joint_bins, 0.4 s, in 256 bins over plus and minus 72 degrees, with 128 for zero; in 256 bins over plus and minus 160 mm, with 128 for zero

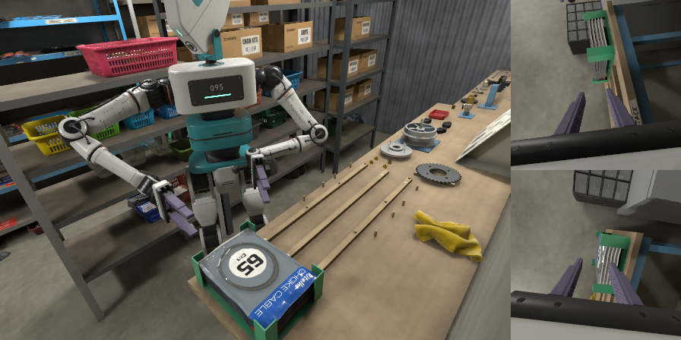R joints 74 58 -120 110 -65 -46 50, 566 -168 101, 87 48 -5, -5 -3 -100, 56. L joints 27 35 -87 120 120 81 5, 463 85 76, 100 -8 -4, -4 -3 -100, 45. Torso joints 394. Base. Camera 1199 -106 610, -85 19 -50, 25 97 -7

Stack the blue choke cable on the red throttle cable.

129 133 128 130 125 130 131 127 128 128 128 128 128 128 128 90 128 128 128 128
